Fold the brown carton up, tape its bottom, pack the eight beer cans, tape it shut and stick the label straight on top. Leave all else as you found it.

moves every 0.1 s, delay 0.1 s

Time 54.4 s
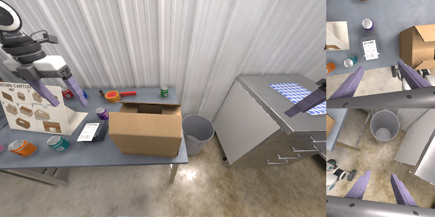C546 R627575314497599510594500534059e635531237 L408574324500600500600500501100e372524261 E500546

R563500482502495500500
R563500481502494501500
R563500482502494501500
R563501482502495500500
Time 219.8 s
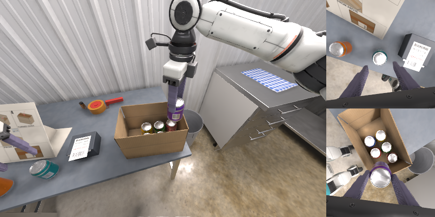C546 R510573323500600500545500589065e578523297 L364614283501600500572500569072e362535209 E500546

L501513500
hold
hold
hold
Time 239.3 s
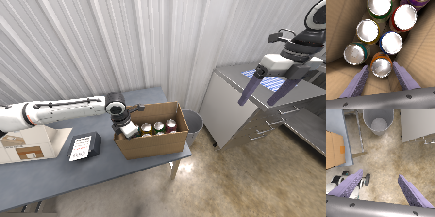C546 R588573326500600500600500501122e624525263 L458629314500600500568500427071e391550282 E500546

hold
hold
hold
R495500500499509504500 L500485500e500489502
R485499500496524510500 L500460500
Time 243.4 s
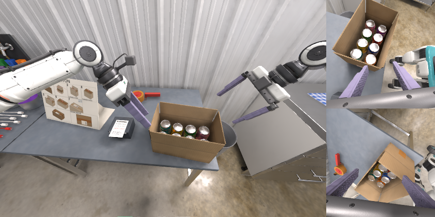C546 R567585332451586513523528407128e630535254 L482585315549586487523472407072e389543282 E500546

L500500500500500500540
L500500500500500500540
L500500500500500500540
L500500500500500500540
L500500500500500500522
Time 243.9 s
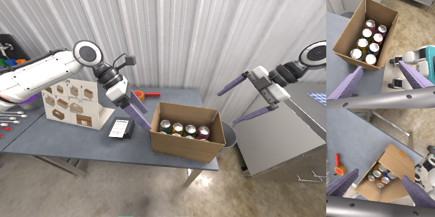C546 R567585332451586513523528407128e630535254 L482585315549586487523472407112e389543282 E500546

hold
hold
hold
hold
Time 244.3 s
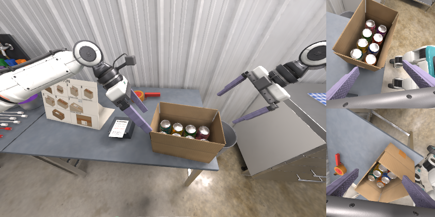C546 R567585332451586513523528407128e630535254 L482585315549586487523472407128e389543282 E500546

R499503500 L501503501
R496516501 L505517507
R492530502500499500500 L511530512500499500500
R484531504 L520531507
R475524505 L527525499
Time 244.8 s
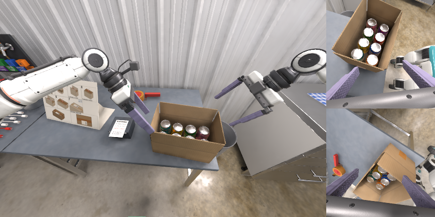C546 R564593333451586513524528407128e629538256 L486593318549586487524472407128e393548284 E500546

R469517506 L531518494
R467514507 L532514493
R467516507501499499500e488502520 L533516493499499501500e522503512
R470522505502498498500 L530522494499498502500e523506511
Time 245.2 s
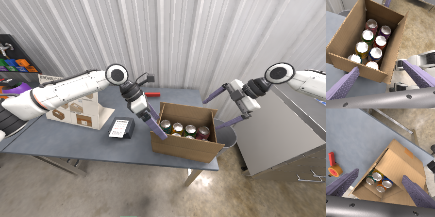C546 R551601335451586512525528407128e624540265 L499601316549586487525472407128e402551289 E500546

R476528504502497498500 L525528495498497502500e521511508
R481531502502496498500 L519531497497496501500
R488525500504494502500 L512524499496494498500
R493515498506491506500 L507514501494491494500
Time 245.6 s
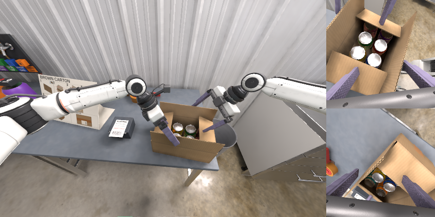C546 R541613336452587512533530411128e620543270 L509613315548587488532470410128e408555291 E500546

R496503497507489509500 L505504502492489492500
R498496496508488508500 L503498504491488492500
R501495494509487503500 L499496506490486497500
R504495492509485497500 L496495508490484503500
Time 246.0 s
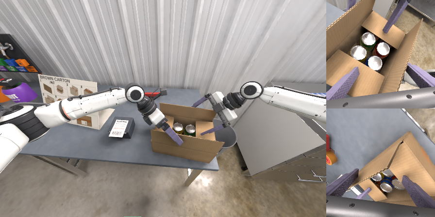C546 R540613335443581512542541419128e622546266 L510613316557581489542459419128e405559289 E500546

R507497489508483493500 L494495511492483506500
R507498487506482492500 L492496514494482508500
R507497487501484489500 L491495514498483511500
R507495489497486486500e489487517 L491493513503486513500
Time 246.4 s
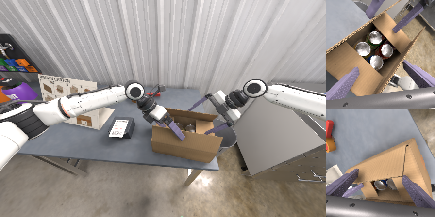C546 R542611331451587507564541435128e621544268 L508611319549587493563459435128e407554291 E500546

R506494490494488485500 L492491513506488515500
R505492489492490485500 L492489513507488515500e516471511
R504492490491491485500 L493488512509489515500e518472510
R504492493490492484500 L495490509510492516500
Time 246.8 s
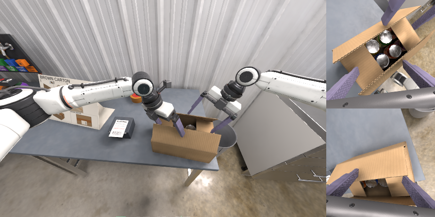C546 R544607329467594495577523440128e614538277 L506608321532594505577477440128e414544296 E500546

R503493494489493484500 L496491508511493516500
R503493494488493484500 L496491507511492515500
R503494495489491485500 L496492506511490514500
R503496497490488488500 L495495506510488512500
